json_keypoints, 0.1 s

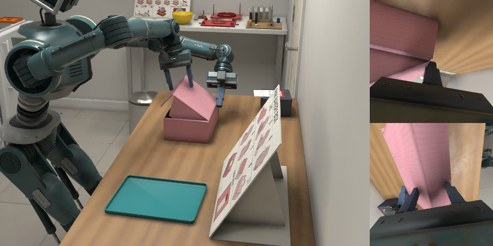R 483 43 150, 21 -1 -98, -98 1 -21, 65. L 622 68 78, -2 -70 -72, 100 -3 0, 0. Base. Camera 762 -1705 723, -14 92 -38, 99 15 0
{"right": {"points": [457.2, 43.9, 267.0, 524.3, 42.0, 158.8, 441.3, 43.3, 140.7]}, "left": {"points": [623.8, 151.8, 164.3, 631.6, 67.7, 78.4, 611.6, 68.3, 78.4]}, "base": [0.0, 0.0, 0.000]}

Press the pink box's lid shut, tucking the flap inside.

{"right": {"points": [448.0, 44.6, 258.6, 525.8, 41.5, 159.1, 451.1, 44.1, 132.3]}, "left": {"points": [626.5, 152.3, 161.4, 632.9, 67.9, 75.7, 612.9, 68.8, 75.7]}, "base": [0.2, 0.0, 0.000]}
